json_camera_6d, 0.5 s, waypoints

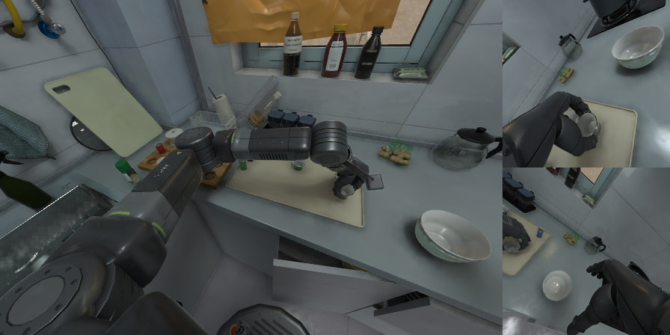R 428 61 199, 8 71 70, 52 -63 58, 96, tips 15 -12 123, 21 106 124, 4 106 125, -13 107 122, -28 104 102. L 273 64 489, 8 71 70, -91 34 -23, 37, tips 15 -21 124, 24 -72 125, 7 -73 125, -10 -40 59, -21 -39 54. Base. Head 32 37. Camera 1272, -8 -71 -70
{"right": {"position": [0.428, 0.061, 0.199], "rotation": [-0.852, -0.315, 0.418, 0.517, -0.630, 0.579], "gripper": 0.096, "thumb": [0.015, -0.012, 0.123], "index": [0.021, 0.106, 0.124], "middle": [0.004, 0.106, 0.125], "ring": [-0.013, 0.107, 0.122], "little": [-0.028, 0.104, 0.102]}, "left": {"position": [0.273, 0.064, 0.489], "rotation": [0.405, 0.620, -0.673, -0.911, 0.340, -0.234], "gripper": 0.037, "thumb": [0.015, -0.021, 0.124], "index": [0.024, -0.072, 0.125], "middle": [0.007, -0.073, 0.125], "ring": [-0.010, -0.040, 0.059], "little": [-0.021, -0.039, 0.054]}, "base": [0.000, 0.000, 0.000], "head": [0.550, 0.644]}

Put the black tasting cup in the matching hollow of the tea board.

{"right": {"position": [0.428, 0.061, 0.199], "rotation": [-0.852, -0.314, 0.419, 0.517, -0.631, 0.579], "gripper": 0.096, "thumb": [0.015, -0.012, 0.123], "index": [0.021, 0.106, 0.124], "middle": [0.004, 0.106, 0.125], "ring": [-0.013, 0.107, 0.122], "little": [-0.028, 0.104, 0.102]}, "left": {"position": [0.264, 0.055, 0.484], "rotation": [0.408, 0.618, -0.672, -0.909, 0.342, -0.238], "gripper": 0.022, "thumb": [0.015, -0.031, 0.122], "index": [0.023, -0.068, 0.125], "middle": [0.007, -0.067, 0.123], "ring": [-0.010, -0.041, 0.056], "little": [-0.021, -0.040, 0.052]}, "base": [0.000, 0.000, 0.000], "head": [0.549, 0.644]}
